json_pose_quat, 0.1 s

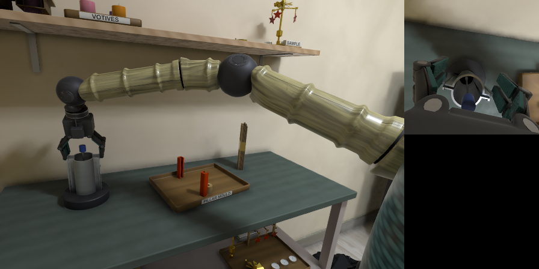R 993 78 157, 24 -16 -96, -53 -85 1, 99. Base. Camera 205 369 453, 63 -73 -27, -74 -67 5
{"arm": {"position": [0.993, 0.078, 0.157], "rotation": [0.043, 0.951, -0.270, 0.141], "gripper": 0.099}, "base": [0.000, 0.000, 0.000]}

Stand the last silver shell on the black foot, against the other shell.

{"arm": {"position": [0.992, 0.077, 0.149], "rotation": [0.043, 0.952, -0.270, 0.140], "gripper": 0.088}}
